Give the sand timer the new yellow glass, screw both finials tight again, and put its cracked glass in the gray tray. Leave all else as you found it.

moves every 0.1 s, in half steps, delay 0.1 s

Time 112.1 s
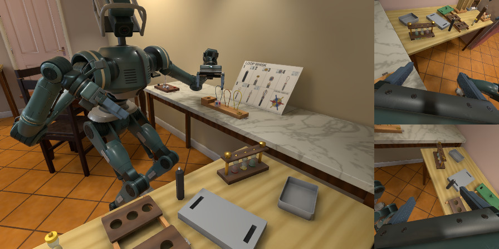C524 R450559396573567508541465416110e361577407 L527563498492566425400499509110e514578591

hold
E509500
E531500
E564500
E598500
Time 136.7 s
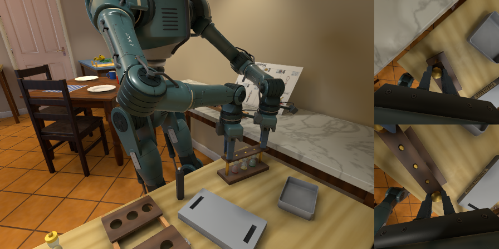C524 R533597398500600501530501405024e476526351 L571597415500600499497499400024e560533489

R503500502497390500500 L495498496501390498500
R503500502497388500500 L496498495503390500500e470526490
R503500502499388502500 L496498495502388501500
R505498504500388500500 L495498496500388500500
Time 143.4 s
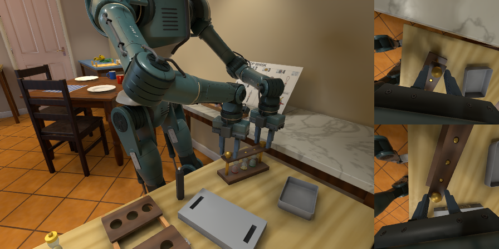C524 R533597398500600500573500432038e479524350 L570597415500600500546500411038e558536489

R500500500501612498500 L502500501502612501500
R500500500501610498500 L500500500500610500500
R497500500500610500500 L500500500500610500500
R500500500498612499500 L500500500499612502500
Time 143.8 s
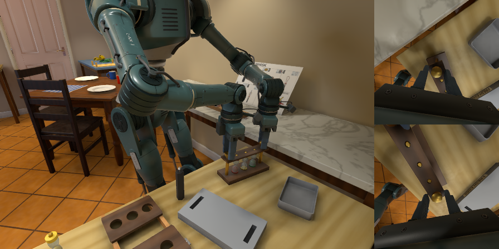C524 R533597398500600500501500400038e475530353 L570597415501600500468500405038e563531489

R499500502500612497500 L502500501500612503500
R499500502501610498500e484524515 L500500500502610501500
R500502500500610500500 L500500500500610500500
R500502500500612500500 L500500500499612502500
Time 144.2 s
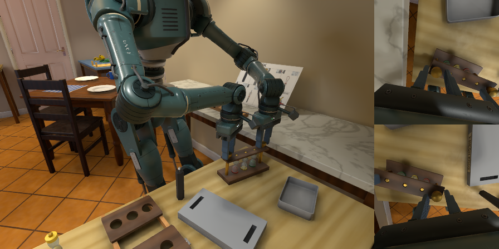C524 R533597398500600500429500430038e471535357 L570597415500600500409500458038e566526488

R500500500498612499500 L500500500499612502500
R499500502498610499500 L500500500500610500500
R499500502500610497500 L500500500500610500500
R498500499501604498462 L502498501502604501462e507488498
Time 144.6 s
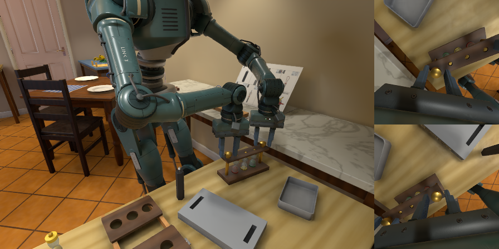C524 R533597399500600500400500503038e467542362 L570597415500600500407500537038e569522487

R500500500500568500500 L499500502502568501500
R500502500500530500500 L500500500500530500500
hold
R499502502500494500500 L500500500500494500500
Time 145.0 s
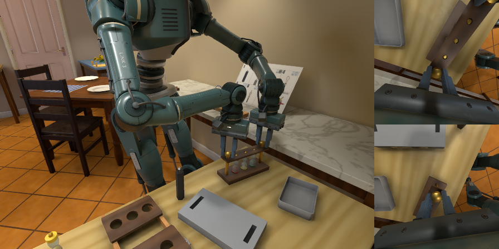C524 R533597398500600500410500544024e466544365 L570597415500600500430500571024e569521487

R500502500499454502500 L500500500500454500500
R500502500499412502500 L500500500500414500500
R500502500499392502500 L498500499498394499500
R500500500499388502500 L498500499498390499500
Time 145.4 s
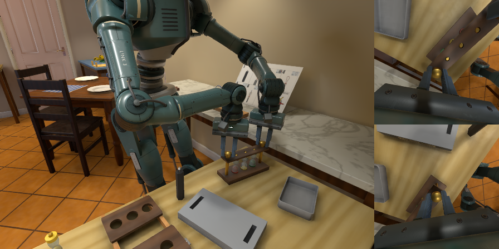C524 R533597398500600500400500504024e468540361 L570597415500600500407500537024e568523488

R500500500500388500500 L498500499500388497500
R500500500502390501500 L498500499501388498500
R502500501499390502500 L498500499501388498500
R502500501499388502500 L498500499500390497500
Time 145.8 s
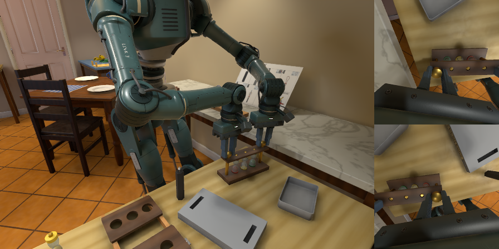C524 R533597398500600500428500431024e472534355 L570597415499600500409499459024e565527489

R502500501499388502500 L498500499501390496500
R502500501499388502500 L497500498502390497500
R502500501499388502500 L497498498501388498500
R502500501499388502500 L497498498501388498500
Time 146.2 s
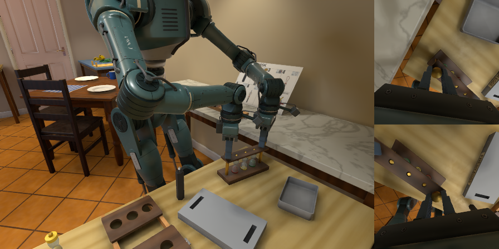C524 R533597398500600501500501400024e476528352 L570597415500600500466499406024e562532489

R502500501497390500500 L497498498501388498500
R502500501497388500500 L497498498501388498500
R503500500497388500500 L498498496500390500500e470526493
R503500500499388502500 L498498496500390500500
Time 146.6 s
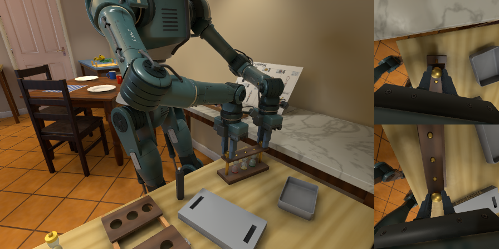C524 R533597398500600500572500431024e480522349 L570597415501600500545500411024e557537489

R504498501499390502500 L498498496500390500500
R504498501498396499500 L497498498500396500500
R503498502500434500500 L497498498500434500500
R502498501500474500500 L497498498500474500500
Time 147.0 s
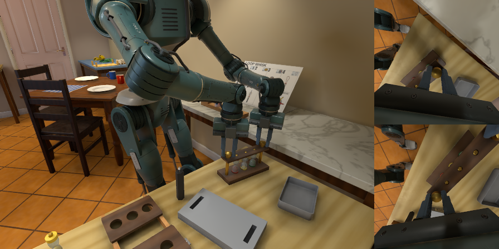C524 R533597398500600500600500499024e483517348 L570597415500600500594500466024e552541488

L498498496
hold
R504500501500500500514 L498498496500502500514
R504500501500498500500 L498498496500500500500
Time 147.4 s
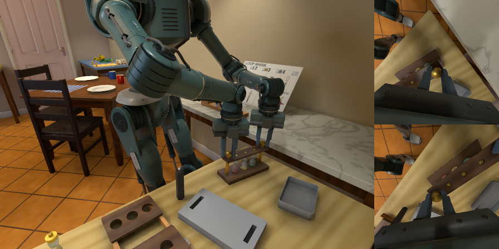C524 R533597398500600500600500504024e483517348 L570597415500600500596500471024e552541488

R502500501500504500500 L498498496500504500500
R500500500500542500500 L500500500500542500500
R500500500500584497500 L500500500500584500500
R498500499500606497500 L502500501500608500500
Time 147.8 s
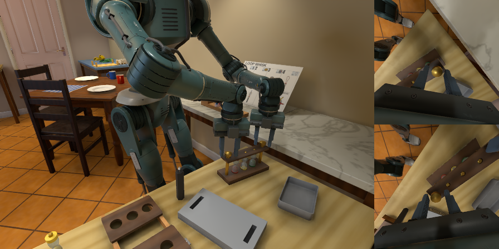C524 R533597398500600500599500484038e482519349 L570597415500600500588500452038e554539488

R497500500501610498500 L500500500499610502500
R498500499500612500500 L500500500500610503500
R498502499500612500500 L500500500500612500500
R499502502501612498500 L500500503500612500500
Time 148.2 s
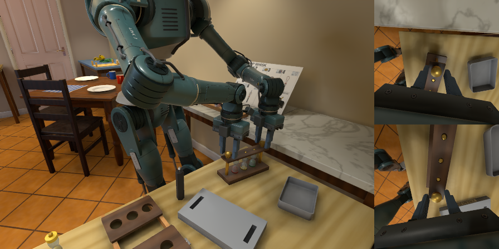C524 R533597398500600500558500418038e478525351 L570597415500600500527500404038e560534489

R500500500501610498500 L500500500500610500500
R500500500501610498500e486522512 L500500500500610500500
R500500500498612499500 L502500501502612501500
R499500502500612500500 L500500500500612503500
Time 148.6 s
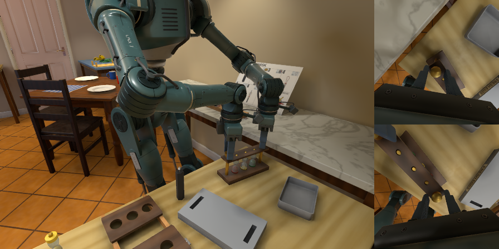C524 R533597398500600500481500402038e474530353 L570597415501600500449500414038e564529489

R499500502501610498500 L500500500499610502500
R498502499500610497500 L500500500499610502500e510486500
R500500500498610499500 L500500500500610500500
R500500500500610500500 L500500500500610500500
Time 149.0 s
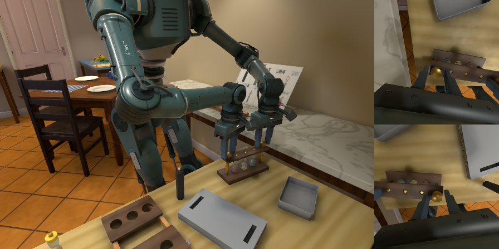C524 R533597398500600500416500446038e470537358 L570597415500600500403500477038e567525488

R500502500500610500500 L500500500502610501500
R499502502500610500500 L500500500502612501500
R499500502498604499462 L500500500499604502462
R499500502498570499500 L500500500499568502500
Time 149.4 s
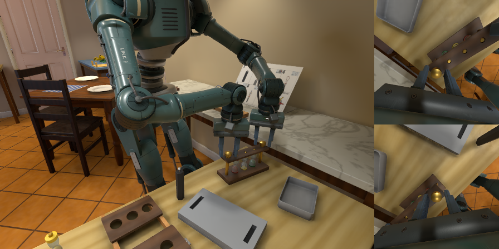C524 R533597398500600500403499523038e467543364 L570597415500600500416500554038e569521487

R500500500500530500500 L502500501500530500500
hold
R498500499500492500500 L500500500500494500500
R498500499500454500500 L500500500500454500500
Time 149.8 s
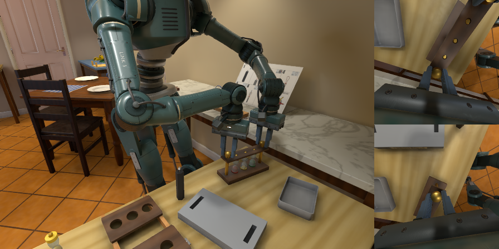C524 R533597398500600500410500544024e466544365 L570597415500600500430500571024e569520487

R500500500500414500500 L500500500500414500500
R500500500500392500500 L500500500501392498500
R501500498499388502500 L500500500501388498500
R501500498499390502500 L500500500501390498500
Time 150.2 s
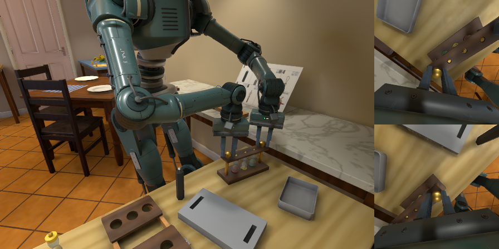C524 R533597399500600500401500484024e469538359 L570597415500600500402500518024e568524488

R501500498499390502500 L499500502501390498500
R501500498499388502500 L497500500501388498500
R503498500499388502500 L497500500501388498500
R503498500498390503500 L498500499501390498500e480526503
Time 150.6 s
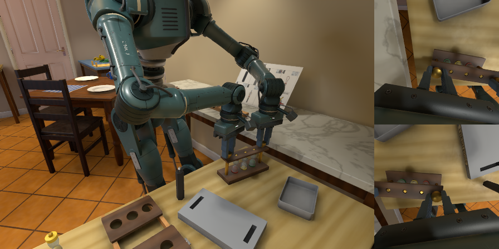C524 R533597398500600500443500418024e473532354 L570597415500600500419500441024e565528488

R503498500499390502500 L498500499500390500500
R503498500500388500500 L498500499500390500500
R503498500500388500500 L498498499498390499500
R504498501500390500500 L497498498498390499500
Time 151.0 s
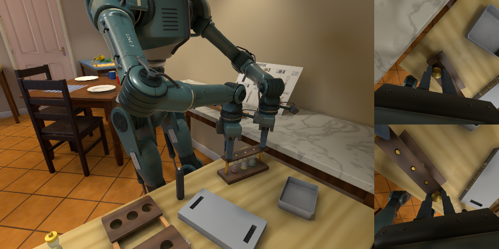C524 R533597398500600499521500402024e477526351 L570597415500600500486500401024e561533489

R504498501500390500500 L497500498500388500500
R504498501502390501500 L497500498500388500500
R504498501502388501500 L498500496500390500500
R504498501500388500500 L498498496500390500500
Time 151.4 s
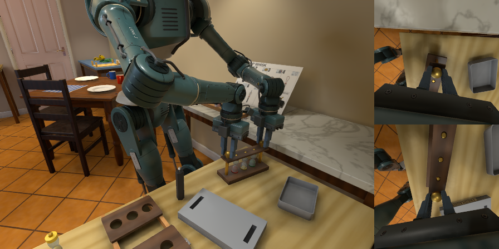C524 R532597398499600500584501446024e481520349 L570597415501600501562500422024e556537489

R504498501500396500500 L498498496500396500500
R503494502500434500500 L497494498498434499500
R503492502501474498500 L497492498497474500500
hold
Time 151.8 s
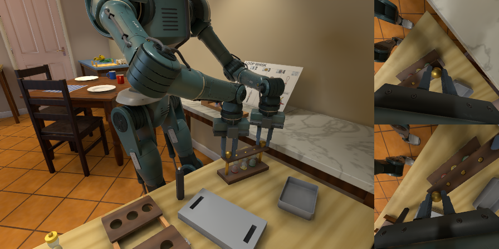C524 R533597398499600500600501504024e483516348 L570596415500600501595500470024e553540488

R502496501
hold
hold
R497482498500502500500 L499480502
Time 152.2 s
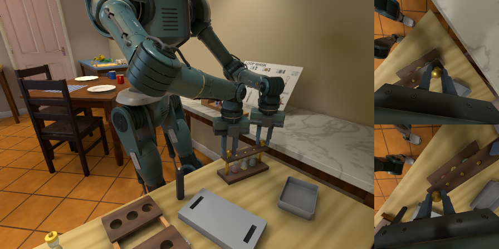C524 R533596398500600500600500504024e483516348 L570596415500600500596500470024e553540488

R492466497500508500500 L498464503500506500500
R483470490500536500500 L496468509500530500500
R472488484500566500500 L492486514500558500500
R462500477500588500500 L487498518502580501500
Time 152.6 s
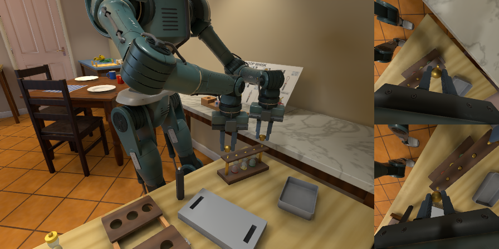C524 R530591396500600500598500479024e479515345 L569590417500600500587500451024e556538491

R456504475501596498500 L484500521502590501500e516490522
R458510476501600498500 L483500522500592500500
R466520479500596500500 L482502524500594500500
R472544484500564500500e469520502 L485502524500594500500
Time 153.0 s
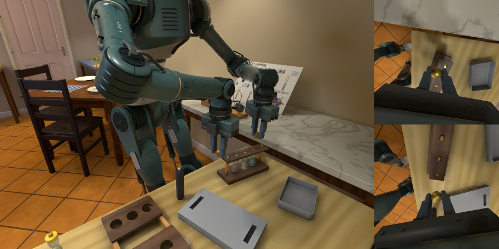C524 R521593391500600500561500421024e468519343 L565590421501600500538500407024e560536496

R480570487500530500500e482522507 L485502524500596503500
R489586492 L483502522500596503500
R497588498 L483504522500596500500
R499574502 L487506520500594500500
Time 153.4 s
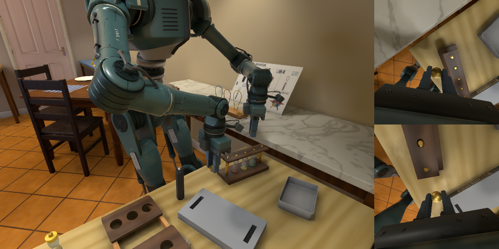C524 R519609390500600500550500413024e466525346 L562591426500600500470500405024e564532501

R497556500 L488508519500594503500
R500530500 L488510516500590503500
L488520516500580500500
L489544514500550500500
